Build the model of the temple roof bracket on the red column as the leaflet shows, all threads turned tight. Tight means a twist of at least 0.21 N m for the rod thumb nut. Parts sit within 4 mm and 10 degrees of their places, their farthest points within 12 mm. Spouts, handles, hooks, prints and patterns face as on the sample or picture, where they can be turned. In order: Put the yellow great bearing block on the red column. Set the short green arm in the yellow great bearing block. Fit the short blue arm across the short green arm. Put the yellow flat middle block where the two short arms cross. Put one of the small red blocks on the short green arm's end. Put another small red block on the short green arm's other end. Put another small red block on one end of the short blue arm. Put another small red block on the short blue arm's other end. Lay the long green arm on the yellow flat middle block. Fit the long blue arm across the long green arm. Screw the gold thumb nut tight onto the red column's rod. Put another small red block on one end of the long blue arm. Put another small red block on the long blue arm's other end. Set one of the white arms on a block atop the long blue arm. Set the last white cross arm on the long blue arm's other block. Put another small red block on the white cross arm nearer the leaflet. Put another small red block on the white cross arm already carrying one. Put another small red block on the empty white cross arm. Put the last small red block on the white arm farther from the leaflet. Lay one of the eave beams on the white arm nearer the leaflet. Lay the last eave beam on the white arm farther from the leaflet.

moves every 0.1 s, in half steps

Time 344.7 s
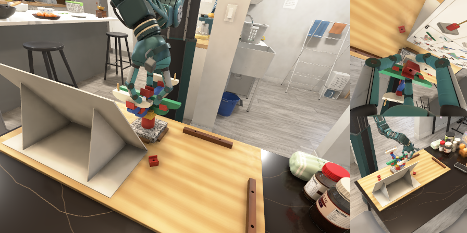C533 R489556358497600503409496542038t500472652i524514653m476514653e496506426

R496474503495500495500
R496476503495498495500
R498484502
hold
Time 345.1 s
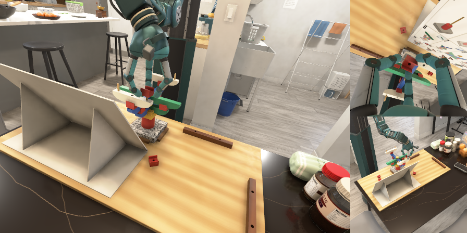C533 R489551359500600500409500541038t500472652i524514653m476514653e495506427

hold
hold
Rt500505500i495497500m505497500
hold
Rt500505500i495497500m505497500
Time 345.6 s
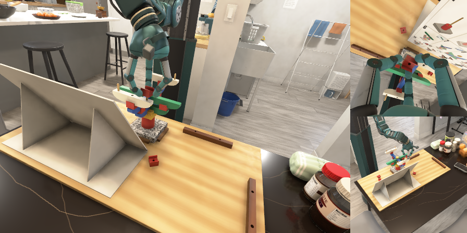C533 R489551359500600500409500541032t500476652i521512653m479512653e495506427

Rt500501500i497499499m502499499
Rt500504498i493496496m507496496
Rt500508496i487493493m513493493
R500500500t500509495i485491492m515491492
